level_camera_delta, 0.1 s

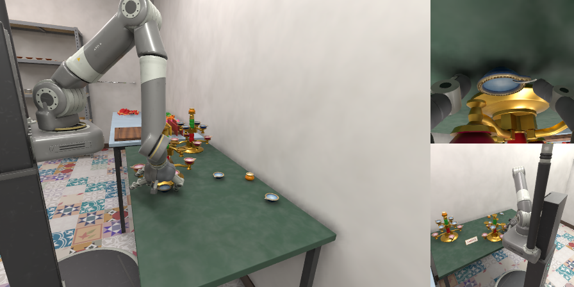R -195 427 789, -4 82 57, -100 -8 5, 71, tips 0 -48 176, 30 124 157, 0 46 178, -30 124 157. Base. Camera 455, 1 28 96, 100 -5 0

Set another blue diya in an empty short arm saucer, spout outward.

R500500500500500500487t500510500m500490500r500500500 B500500500
